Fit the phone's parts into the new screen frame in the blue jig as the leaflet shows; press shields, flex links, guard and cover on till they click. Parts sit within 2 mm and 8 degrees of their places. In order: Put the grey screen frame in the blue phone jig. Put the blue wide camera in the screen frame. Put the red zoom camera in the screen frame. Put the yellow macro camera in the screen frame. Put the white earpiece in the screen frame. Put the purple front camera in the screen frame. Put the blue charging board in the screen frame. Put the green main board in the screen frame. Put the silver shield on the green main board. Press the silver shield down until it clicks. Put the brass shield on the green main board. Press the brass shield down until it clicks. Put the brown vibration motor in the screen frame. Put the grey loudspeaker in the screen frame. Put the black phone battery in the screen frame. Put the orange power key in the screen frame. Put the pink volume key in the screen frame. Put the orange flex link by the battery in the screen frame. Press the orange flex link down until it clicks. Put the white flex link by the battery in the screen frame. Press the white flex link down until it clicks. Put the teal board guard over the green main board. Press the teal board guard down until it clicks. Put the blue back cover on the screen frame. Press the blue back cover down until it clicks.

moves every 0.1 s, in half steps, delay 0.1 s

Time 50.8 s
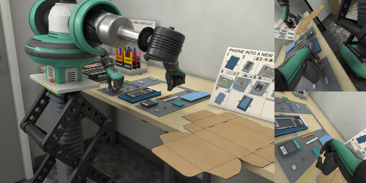C518 R539605569501600501544499590002t517534607i518560608m506543575r490540566l479539560e519535465 L466626628500600501433499574000t518465606i519445608m506457568r490460560l479460554e382539671

L542468497e534488508
L577470493
L603478490m500499499r500499499l500499499
L613486489500498500500
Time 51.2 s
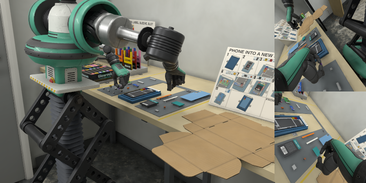C518 R538605569501600501544499590002t517534607i518560608m506543575r490540566l479539560e519535465 L479620627500600501433499574000t518465606i519445608m506456565r490459558l479459552e394538673

L615492489
L613498489
L611502489e602514474
L611504489e600514466
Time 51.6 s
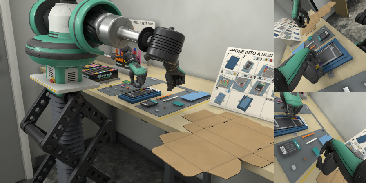C518 R539605569501600500544499590002t517534607i518560608m506543575r490540566l479539560e519535465 L500619625499600500433499574000t518465606i519445608m506456565r490459558l479459552e410541671

L601506490e588516463
L579510491500498498500
L548508495
L520504499
